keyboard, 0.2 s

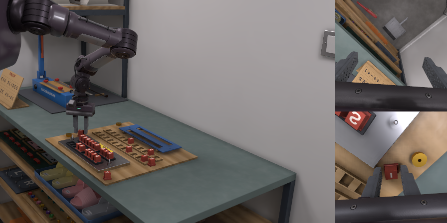R -332 648 1690, 0 100 0, -99 0 11, 31. L -896 319 1827, 0 100 0, -99 0 13, 110. Base. Camera 683, 2 31 95, 100 -5 0

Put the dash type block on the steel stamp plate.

R> x31
